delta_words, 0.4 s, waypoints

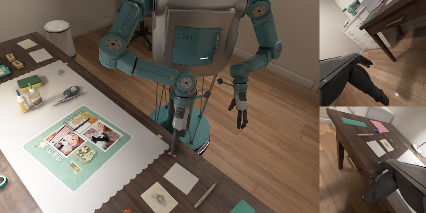R 125 733 607, 18 97 14, -37 20 -91, 77, tips 20 5 124, 20 46 120, 9 148 107. L 393 803 771, 0 100 0, -19 0 98, 96, tips 15 12 123, 21 -106 124, 4 -106 125. Camera 1498, 3 69 72, 100 -4 0

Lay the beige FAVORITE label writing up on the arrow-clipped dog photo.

R right 20 down 2 away 24 tipaway 1 ccw 1 close 1t500501500i500500500m499497502 L right 0
